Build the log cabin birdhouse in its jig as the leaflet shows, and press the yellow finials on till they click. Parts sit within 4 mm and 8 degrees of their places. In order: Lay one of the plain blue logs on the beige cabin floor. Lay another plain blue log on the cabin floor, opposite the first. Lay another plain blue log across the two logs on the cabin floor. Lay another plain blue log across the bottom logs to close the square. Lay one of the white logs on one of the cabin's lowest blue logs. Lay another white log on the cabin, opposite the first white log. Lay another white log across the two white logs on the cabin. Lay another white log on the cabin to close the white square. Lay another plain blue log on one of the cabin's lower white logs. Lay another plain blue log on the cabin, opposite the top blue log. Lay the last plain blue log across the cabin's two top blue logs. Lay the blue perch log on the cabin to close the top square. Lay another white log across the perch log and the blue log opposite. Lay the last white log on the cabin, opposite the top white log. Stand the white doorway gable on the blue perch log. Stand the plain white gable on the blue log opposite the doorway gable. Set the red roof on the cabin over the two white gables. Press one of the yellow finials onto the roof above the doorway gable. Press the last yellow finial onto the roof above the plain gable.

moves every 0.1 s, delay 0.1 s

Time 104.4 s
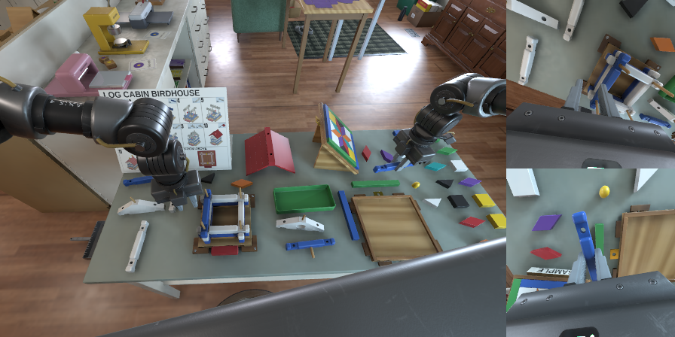C554 R623655370501600500521500402017e635556318 L454644325500600500596500528030e398549315 E488554

R444489482499483500500 L471507509500481500500
R444489482500483500500 L472508510500481500500
R443488483500483501500 L472508511500481500500
R443489482499483501500e481493519 L472508513500480500500
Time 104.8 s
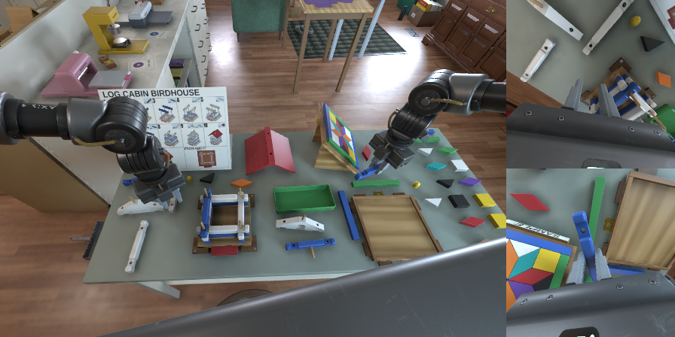C554 R598650362501600500546500411017e633553321 L440646328500600500583500556030e389550310 E488554

R443488483499483500500e476491524 L473507514500480500500
R444489482500483500500e471492525 L475507515500480500500
R443489482500483500500 L475508515500480500500
R443490482499483500500 L475508516500480501500
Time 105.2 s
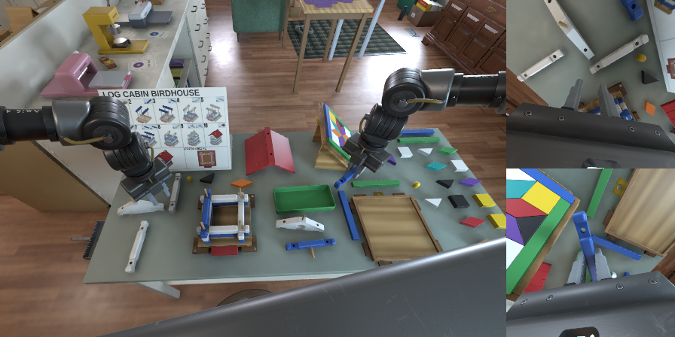C554 R578646355500600500563500422017e624550329 L431649333500600500567500574030e383553306 E488554

R443491483499483501500 L476507518500480501500
R444492483499483501500 L477507519500481500500
R444491482500483500500e452494525 L478507520500481500500
R444491482500483500500e446491524 L479507521501480500500e500505501
